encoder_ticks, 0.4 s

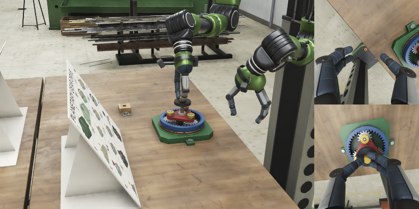R joints -37 23 80 26 -73 138, 516 160 126, 0 0 -100, -21 -98 0, 7, tips 0 -14 145, 12 9 146, -12 12 146. L joints 33 -11 119 41 -100 106, 378 331 113, 0 0 -100, 62 -78 0, 64, tips 0 41 145, 12 -40 147, -12 -39 147. Torso joints 761. Base. Camera 1010 1247 622, -32 -86 -41, -94 35 0
1632,2306,2960,2347,1223,3613,7,0,-14,145,12,9,146,-12,12,146,2426,1919,3405,2512,907,3250,64,0,41,145,12,-40,147,-12,-39,147,761,0,0,2048

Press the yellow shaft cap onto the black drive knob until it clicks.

1632,2307,2961,2347,1221,3614,21,0,-21,145,12,20,146,-12,20,146,2426,1919,3404,2512,908,3249,64,0,42,145,12,-41,147,-12,-40,147,761,0,0,2048
